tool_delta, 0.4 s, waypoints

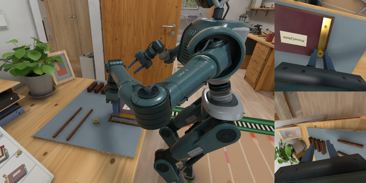R -19 357 936, -70 71 9, 70 70 -8, 40. L -79 424 581, 0 100 0, -26 0 -97, 20. Base. Camera 1255, 1 48 88, 100 -3 0

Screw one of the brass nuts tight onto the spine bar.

L500500500500500582511 B500500500
